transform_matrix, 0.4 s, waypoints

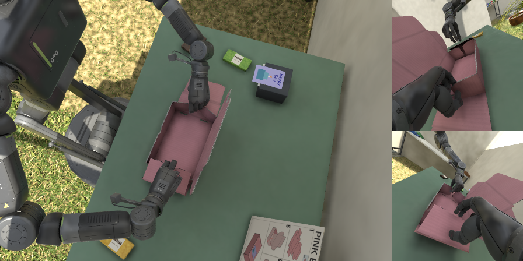R 424 -205 110, 1 35 -94, 13 93 34, 44, tips 15 18 124, 24 77 126, 6 77 125, -10 40 66, -21 39 59. L 422 71 40, -3 -32 -95, -31 90 -30, 0, tips 17 -37 106, 19 -51 108, 6 -45 63, -10 -43 56, -22 -42 51. Base. Camera 544 -383 1153, -7 32 -94, 96 29 3
right matrix: -0.991 0.135 0.009 0.424 0.130 0.929 0.346 -0.205 0.039 0.344 -0.938 0.110; gripper: 0.044; thumb: 0.015 0.018 0.124; index: 0.024 0.077 0.126; middle: 0.006 0.077 0.125; ring: -0.010 0.040 0.066; little: -0.021 0.039 0.059
left matrix: -0.952 -0.306 -0.031 0.422 -0.280 0.904 -0.322 0.071 0.126 -0.298 -0.946 0.040; gripper: 0.000; thumb: 0.017 -0.037 0.106; index: 0.019 -0.051 0.108; middle: 0.006 -0.045 0.063; ring: -0.010 -0.043 0.056; little: -0.022 -0.042 0.051
base: 0.000 0.000 0.000

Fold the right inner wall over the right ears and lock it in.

right matrix: -0.991 0.131 0.023 0.423 0.121 0.823 0.554 -0.228 0.053 0.552 -0.832 0.106; thumb: 0.015 0.017 0.124; index: 0.023 0.076 0.125; little: -0.022 0.039 0.060
left matrix: -0.951 -0.306 -0.041 0.421 -0.277 0.904 -0.325 0.068 0.136 -0.298 -0.945 0.036; thumb: 0.021 -0.056 0.094; index: 0.024 -0.034 0.095; little: -0.022 -0.041 0.051
